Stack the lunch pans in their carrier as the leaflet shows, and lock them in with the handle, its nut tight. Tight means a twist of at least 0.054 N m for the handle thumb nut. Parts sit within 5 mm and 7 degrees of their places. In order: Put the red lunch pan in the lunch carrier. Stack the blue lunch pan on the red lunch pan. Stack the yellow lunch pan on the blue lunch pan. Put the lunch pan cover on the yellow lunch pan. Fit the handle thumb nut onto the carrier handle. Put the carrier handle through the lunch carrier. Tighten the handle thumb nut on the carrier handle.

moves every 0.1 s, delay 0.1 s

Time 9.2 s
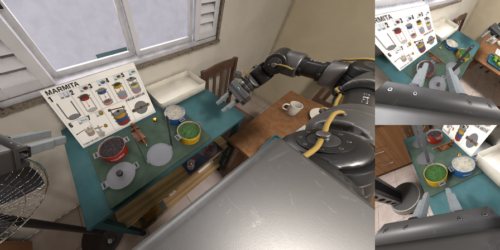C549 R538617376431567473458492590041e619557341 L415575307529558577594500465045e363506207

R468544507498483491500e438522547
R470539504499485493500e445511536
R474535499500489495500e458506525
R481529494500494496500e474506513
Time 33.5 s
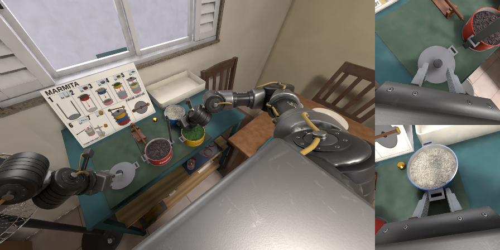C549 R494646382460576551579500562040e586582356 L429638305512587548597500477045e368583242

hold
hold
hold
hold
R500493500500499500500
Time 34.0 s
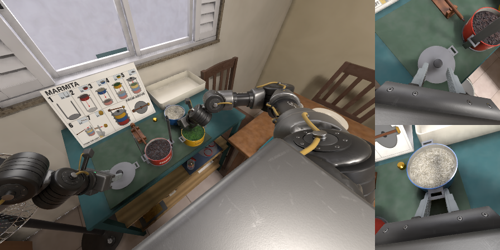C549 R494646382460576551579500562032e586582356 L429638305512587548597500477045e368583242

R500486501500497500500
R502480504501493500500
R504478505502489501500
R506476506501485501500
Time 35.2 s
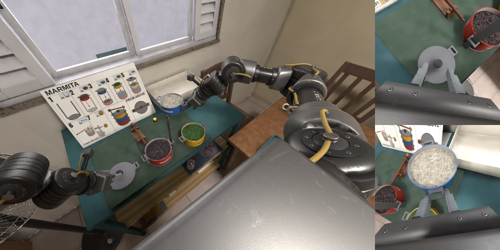C549 R497617384438577518528500596032e599564355 L429638305512587548597500477045e368583242

R495463492501481501500
R495463492500481501500
R495463491500482501500e493483505
R496464491500482501500e490482507
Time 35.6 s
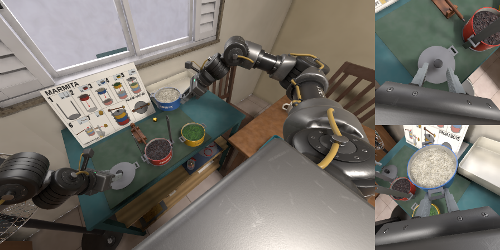C549 R495602380436577501501500600032e596558357 L429638305512587548597500477045e368583242

R496465490500482501500e488484507
R494466487500481501500e485484507
R493469483500481501500e485482507
R490473476500481501500e486480507
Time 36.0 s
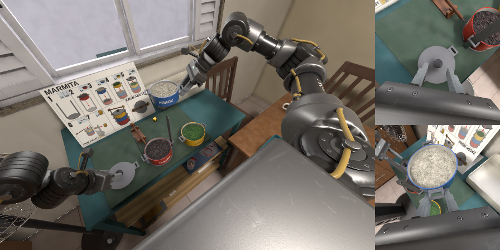C549 R494588375438577483474500597032e590549360 L429637305512587548597500477045e368582243

R488477469500482502500e488478503
R485485458500482501500e488483504
R483491451500483501500e487492505
R481495448499484501500e483498506
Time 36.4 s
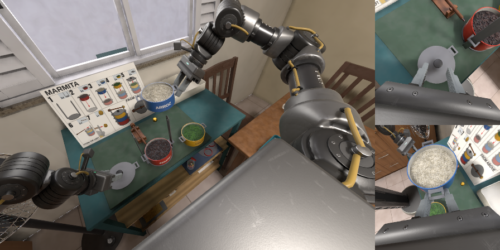C549 R488583360444577469451499587032e584544363 L429638305512587548597500477045e368583243

R482499451499486501500
R487507463499490501500
R492512477499494501500
R497510491
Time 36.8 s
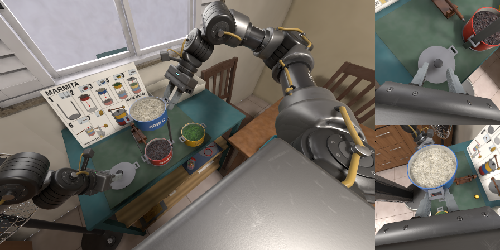C549 R482586345450577461439500579032e578545365 L430638305512587548597500477045e369584242

hold
hold
hold
R500498499499500502500
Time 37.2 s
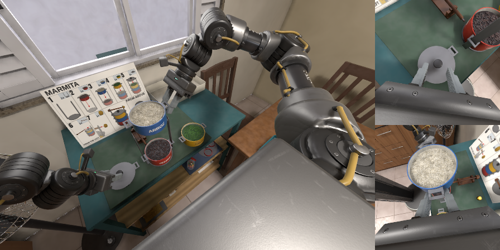C549 R482587344450577461438500579032e578546365 L429638305512587548597500477045e368584242

hold
hold
hold
R500504500
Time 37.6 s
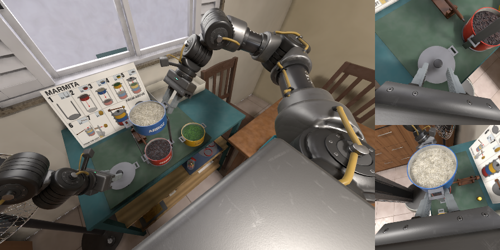C549 R482587344449576460438500579032e578546364 L429638305512587548597500477045e368584242

R499510499
R500514499
R500514500499499501500
R501513500
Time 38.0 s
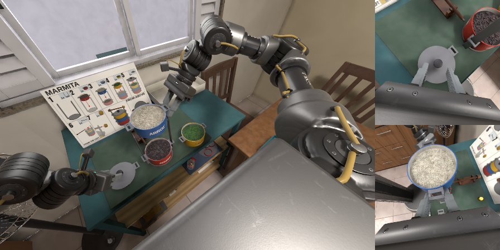C549 R482592344449576460438500578032e578549364 L429638305512587548597500477045e368584242

R500512500
R500513499
R500513499
R500515499
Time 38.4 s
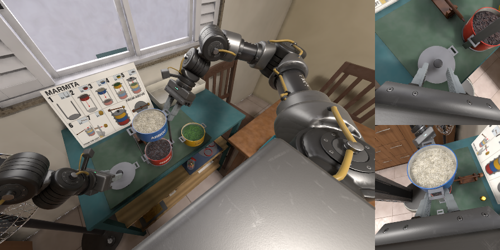C549 R482598344449576460438500578032e579552364 L429638305512587548597500477045e368584242

R500516500
R500519500
R500523500
R501531499
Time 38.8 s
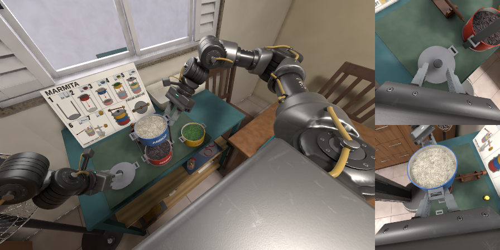C549 R482606344449576460438500578032e579557364 L429638305512587548597500477045e368584242

R501539499
R500544499
R500544500e499518498
R500536500e499515498
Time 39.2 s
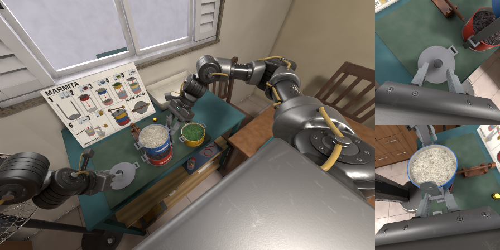C549 R482623344449576460437500578032e578565363 L429638305512587548597500477045e368583242

R501525500
R501516499
R500512499500500500513
R500507499
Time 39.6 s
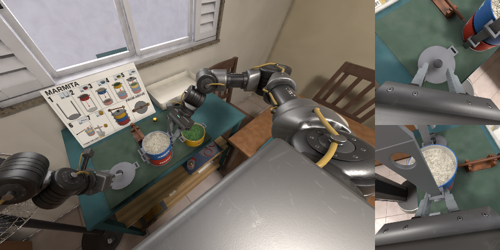C549 R482632344450577460438500578032e577569363 L429638305512587548597500477045e368583242

hold
hold
hold
hold
R504488504
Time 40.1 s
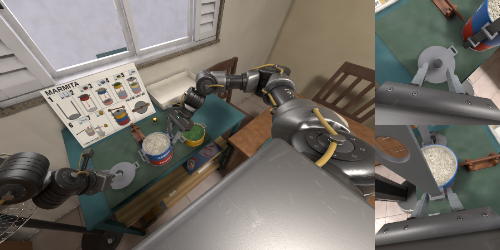C549 R482633344449576460438500578045e578569363 L429638305512587548597500477045e368583242

R509476508
R515466511
R520467513500500500495
R529480519
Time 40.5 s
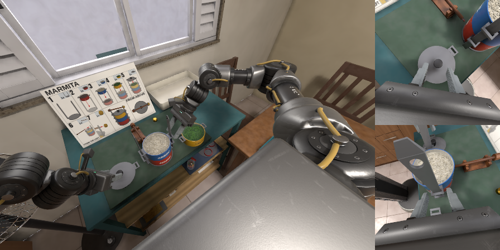C549 R486623347449576460438500578045e583563362 L429638305512587548597500477045e368583242

R537495525499500501500
R542508528498500501500
R544514528498500501500
R544516528499500501500
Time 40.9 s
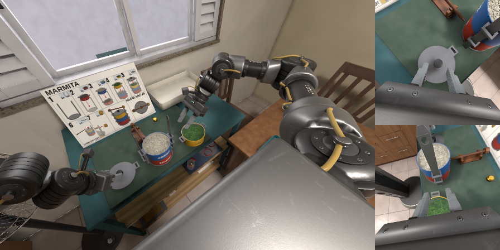C549 R501622358448575459438500578040e594561358 L429638305512587548597500477045e368583242

R544517527499500501500
R543516527499500501500
R542517527499500501500
R537520523499500501500
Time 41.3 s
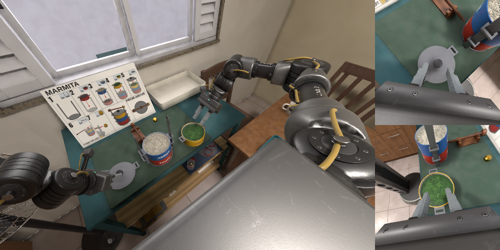C549 R519628369447573458438500578040e600561355 L429638305512587548597500477045e368583243

R528523517
R511523506500500500500
R498520496
R494513494
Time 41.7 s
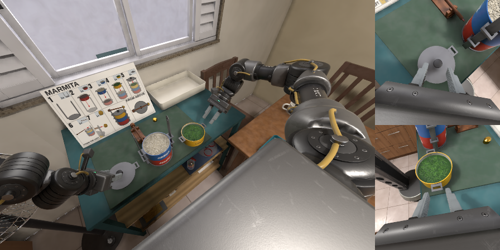C549 R528637374446572457438500578040e599563355 L429638305512587548597500477045e368583242

hold
R499500500
hold
hold
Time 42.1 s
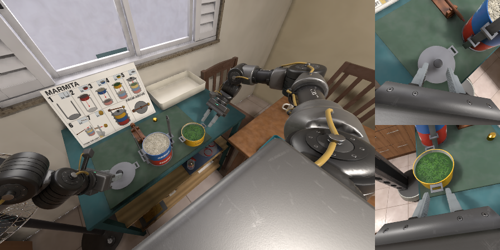C549 R527639373446573457438500578040e599564355 L429638305512587548597500477045e368583242

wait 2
R496505497
R493510494
R492512493
R493510494501501500500
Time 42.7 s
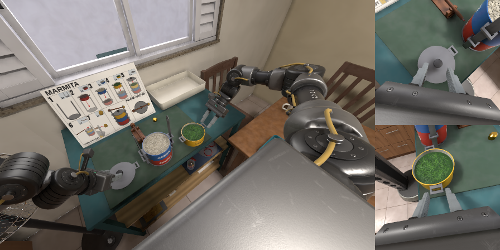C549 R525642372446573457438500578040e598566355 L429638305512587548597500477045e368583242

R493509495
R494508495
R496505497
hold
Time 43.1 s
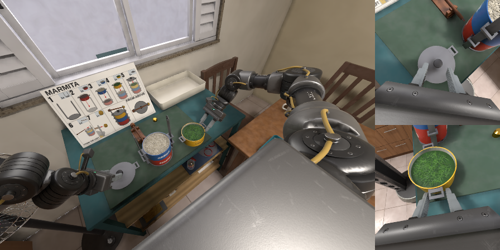C549 R522646370446573458438500579040e598568355 L429638305512587548597500477045e368583243

hold
R500501499500500500460
hold
hold
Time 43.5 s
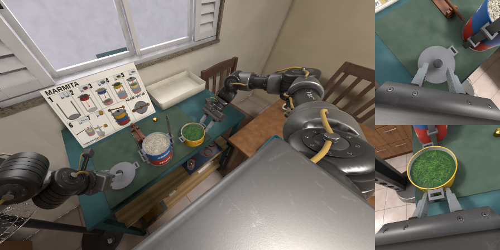C549 R522646369446573458438499579032e598568355 L429638305512587548597500477045e368583242

hold
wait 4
R500492500
R500483500
R500471500
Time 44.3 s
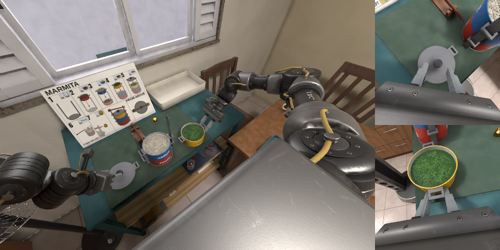C549 R522644369446573458439500579032e599566355 L429638305512587548597500477045e368583242

R500461500
R500451500e509477499
R500446500
R499443499
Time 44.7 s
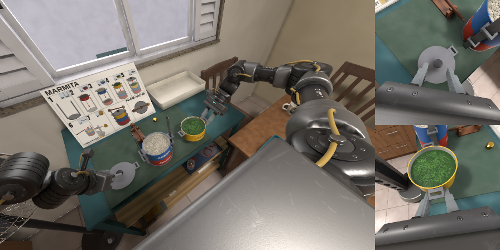C549 R522628370446574459438499579032e602558354 L429638305512587548597500477045e368583242

R499443499
R499443500e503475500
R499443500e501471499
R496443498e499468499
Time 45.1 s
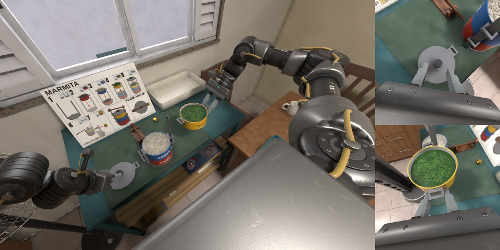C549 R522606370446573459438499579032e604549353 L429638305512587548597500477045e368583242

R491445494e498468499
R480455486e495470499
R468467479
R458480473
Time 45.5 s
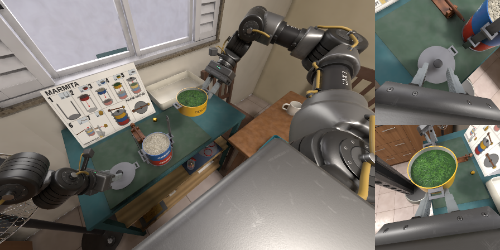C549 R517586366446574459439500579032e602537353 L429638305512587548597500477045e368583243

R454491471
R453498470
R453499471
R453499471
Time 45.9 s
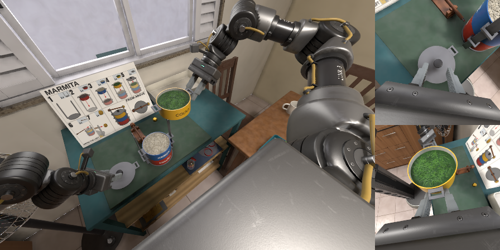C549 R499583355447574459439500579032e593537358 L429638305512587548597500477045e368583243

R455500472
R467507479
R480513487
R492510495
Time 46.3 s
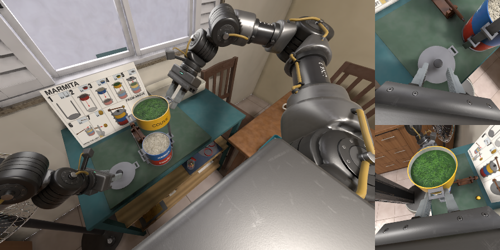C549 R483584345447574459438500579032e583538363 L430638305512587548597500477045e369583243

R498504499
hold
R500499499499500501500
hold
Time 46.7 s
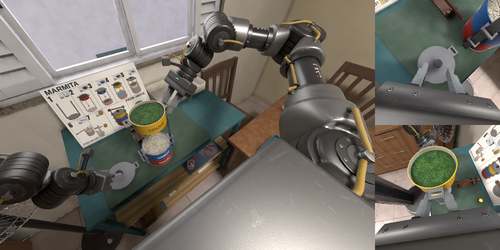C549 R482587344446573458438500579032e582539363 L429638305512587548597500477045e368583242

R500499500
hold
hold
hold
